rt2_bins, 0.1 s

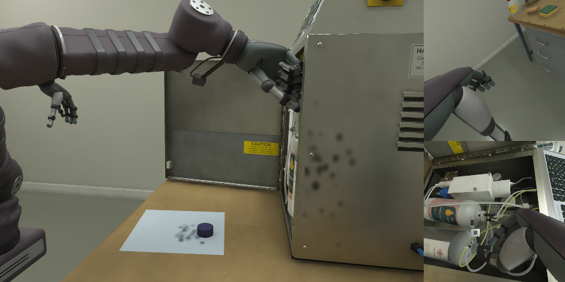R 90 -851 280, -34 -66 -67, 82 -55 12, 1, tips 15 29 139, 15 55 140, 7 35 80, -9 32 70, -22 32 63. L 482 -79 179, 0 0 -100, -100 0 0, 114, tips 15 24 137, 21 -109 141, 4 -109 141, -13 -110 136, -28 -111 118. Camera -512 -780 309, 97 15 -17, 16 -99 2

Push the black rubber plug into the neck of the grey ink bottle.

0 128 128 128 129 126 124 252 128 128 128 128 128 128 128 128 128 128 128 128 128 128 128 128 128 128 128 128 128 0 128 128 128 128 128 128 128 128 128 128 128 128 128 128 128
